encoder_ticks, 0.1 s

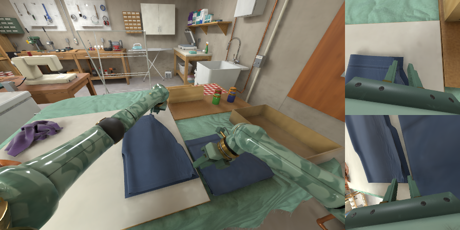R joints 79 18 -73 93 113 -86 56, 479 55 856, -15 54 -83, 55 -65 -52, 28. L joints 78 25 -43 48 51 -102 69, 727 416 855, 32 44 -84, 51 -83 -24, 28. Torso joints 229. Base. Head 25 35. Camera 195 37 1280, 74 35 -57, 42 -91 0
2946,2258,1222,3103,3336,1068,2685,28,2939,2331,1560,2595,2632,892,2833,28,229,0,0,2048,2333,2446

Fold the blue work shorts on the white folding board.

2985,2252,1206,3104,3343,1036,2714,31,2929,2341,1580,2643,2649,874,2858,31,229,0,0,2048,2331,2447
